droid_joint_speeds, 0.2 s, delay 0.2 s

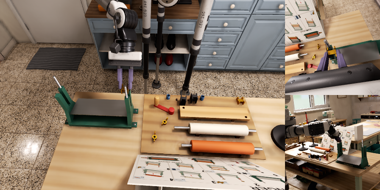R joints 81 98 -88 140 68 -58 50, 676 -14 208, 59 19 -79, 32 -95 1, 25. Torso joints 661. Base. Camera 1031 214 707, -55 -25 -80, -38 92 -2

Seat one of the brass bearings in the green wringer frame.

[-0.05, -0.02, -0.04, -0.01, -0.06, -0.01, 0.04, 0.85, 0.000, 0.000, 0.000, 0.00]
